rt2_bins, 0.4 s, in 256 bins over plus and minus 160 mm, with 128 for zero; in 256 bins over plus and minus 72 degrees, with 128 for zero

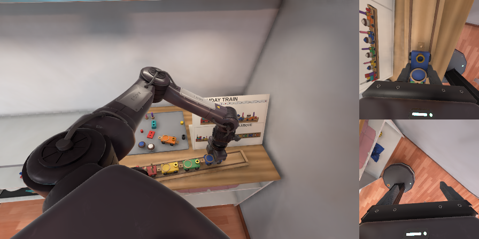R 264 -362 272, 0 0 -100, 0 -100 0, 110. L 465 145 69, 0 0 -100, -60 -80 0, 43. Base. Head 42 48. Camera 113 51 721, 49 45 -74, 67 -74 0

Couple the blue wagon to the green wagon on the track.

0 128 128 128 128 128 128 0 129 128 120 128 128 128 178 128 128 128 128 128
